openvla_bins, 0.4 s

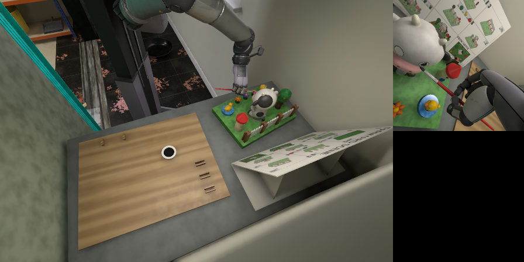R 168 -162 751, -10 44 89, 7 90 -44, 0, tips 15 30 90, 16 44 92, 5 38 54, -8 36 48. Base. Camera 702, 1 -54 -84

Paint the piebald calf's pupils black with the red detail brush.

128 136 123 128 128 128 0 128 128 128 128 128 128 128 128 128 128 128 128 128 128 128
